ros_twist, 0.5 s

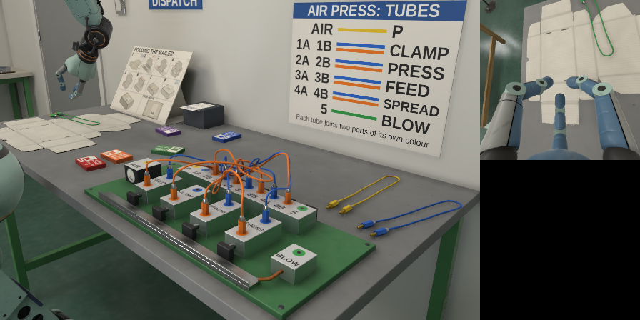R 414 193 156, -2 66 -75, 64 -57 -52, 26, tips 0 -21 147, 18 11 146, -18 11 147. Base. Camera -435 -1025 406, 79 51 -34, 54 -84 0

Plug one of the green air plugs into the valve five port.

twist: {linear: {x: 0.099, y: 0.215, z: -0.002}, angular: {x: 0.02, y: 0.29, z: -0.20}}
gripper: {position: 0.026}
thumb: {thumb_x: 0.000, thumb_y: 0.000, thumb_z: 0.000}
index: {index_x: 0.000, index_y: 0.000, index_z: 0.000}
middle: {middle_x: 0.000, middle_y: 0.000, middle_z: 0.000}
cmd_vel: {linear: {x: 0.000, y: 0.000}, angular: {z: 0.000}}
